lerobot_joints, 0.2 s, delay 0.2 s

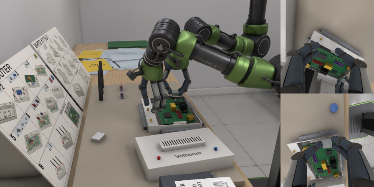R joints -26 -12 124 -21 -78 -150, 411 -102 70, -1 -1 -100, -99 11 1, 21, tips 0 -20 145, 12 18 147, -12 18 147. L joints -15 10 103 30 -87 134, 526 50 87, -2 1 -100, 41 -91 -2, 40, tips 0 29 145, 12 -28 146, -12 -28 147. Torso joints 595. Base. Camera 643 804 435, -10 -92 -38, -99 11 -1
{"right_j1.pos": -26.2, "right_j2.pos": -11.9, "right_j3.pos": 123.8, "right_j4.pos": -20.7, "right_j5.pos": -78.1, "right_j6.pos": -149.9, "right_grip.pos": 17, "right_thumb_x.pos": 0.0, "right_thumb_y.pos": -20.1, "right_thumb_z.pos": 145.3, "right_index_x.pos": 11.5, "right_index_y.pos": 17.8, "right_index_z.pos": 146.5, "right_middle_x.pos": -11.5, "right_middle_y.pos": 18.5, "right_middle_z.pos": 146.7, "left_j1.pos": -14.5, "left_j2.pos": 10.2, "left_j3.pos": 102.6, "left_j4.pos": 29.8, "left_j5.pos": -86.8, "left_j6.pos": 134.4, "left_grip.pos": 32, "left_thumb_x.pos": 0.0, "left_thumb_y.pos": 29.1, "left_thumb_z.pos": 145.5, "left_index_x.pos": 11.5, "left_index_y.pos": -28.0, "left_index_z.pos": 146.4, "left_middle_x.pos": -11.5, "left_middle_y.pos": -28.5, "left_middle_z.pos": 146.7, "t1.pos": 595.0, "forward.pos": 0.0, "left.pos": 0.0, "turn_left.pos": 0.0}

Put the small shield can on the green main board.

{"right_j1.pos": -32.8, "right_j2.pos": -8.6, "right_j3.pos": 120.1, "right_j4.pos": -20.9, "right_j5.pos": -78.2, "right_j6.pos": -148.3, "right_grip.pos": 5, "right_thumb_x.pos": 0.0, "right_thumb_y.pos": -8.0, "right_thumb_z.pos": 141.2, "right_index_x.pos": 11.5, "right_index_y.pos": 8.9, "right_index_z.pos": 143.4, "right_middle_x.pos": -11.5, "right_middle_y.pos": 10.3, "right_middle_z.pos": 144.2, "left_j1.pos": -9.4, "left_j2.pos": 20.5, "left_j3.pos": 88.0, "left_j4.pos": 21.4, "left_j5.pos": -75.4, "left_j6.pos": 146.6, "left_grip.pos": 32, "left_thumb_x.pos": 0.0, "left_thumb_y.pos": 29.0, "left_thumb_z.pos": 145.5, "left_index_x.pos": 11.5, "left_index_y.pos": -28.6, "left_index_z.pos": 146.6, "left_middle_x.pos": -11.5, "left_middle_y.pos": -29.1, "left_middle_z.pos": 146.4, "t1.pos": 595.0, "forward.pos": 0.0, "left.pos": 0.1, "turn_left.pos": 0.0}
